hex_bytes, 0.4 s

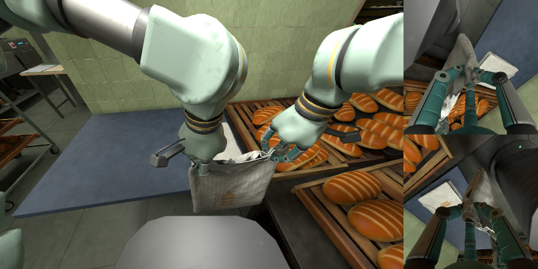R 194 278 237, -3 98 18, -78 9 -62, 4, tips 0 -9 147, 8 7 149, -10 4 148. L -3 279 207, -3 98 18, -93 -9 35, 6, tips 0 10 147, 13 -4 148, -8 -6 148. Base. Head 0 42. Camera 621, 0 67 74, 100 0 0

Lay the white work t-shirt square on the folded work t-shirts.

7CE7DB81F7F980A800F0F8008008008008008008008008007C781881D80580C800FFF800800800800800800800800800BDF80180C800800
